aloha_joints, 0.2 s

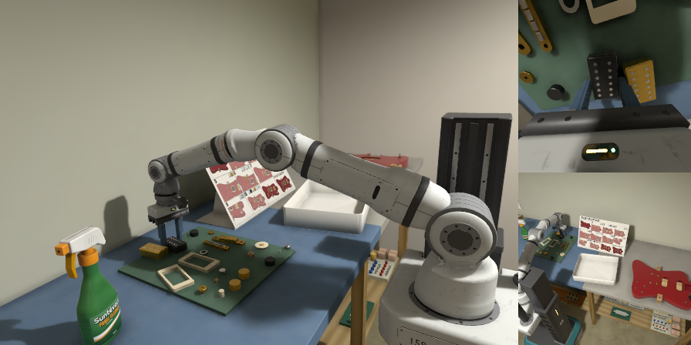R joints 83 64 44 -1 70 16, 143 -743 34, -1 -4 -100, 99 -17 0, 44. Torso joints 513. Base. Camera 797 40 501, -80 -55 -26, -55 83 -5
[1.457, 1.115, 0.772, -0.012, 1.219, 0.285, 0.40, 0.513, 0.000, 0.000, 0.000]

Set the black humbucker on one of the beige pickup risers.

[1.457, 1.115, 0.772, -0.012, 1.219, 0.285, 0.32, 0.513, 0.000, 0.000, 0.000]
